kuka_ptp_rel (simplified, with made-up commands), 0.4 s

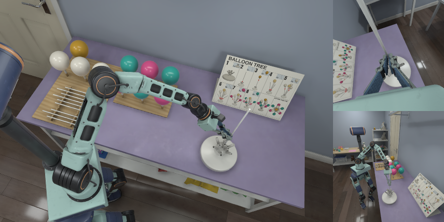R joints -51 45 -52 98 -12 20 65, 692 8 241, 60 -44 -67, -60 -80 0, 5. Torso joints 377. Base. Camera 244 -297 1225, 19 45 -87, 95 -31 5

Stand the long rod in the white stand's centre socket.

PTP_REL {A1 0.05, A2 2.07, A3 0.20, A4 0.75, A5 0.59, A6 -2.04, A7 1.07}
GRIP(0.0)
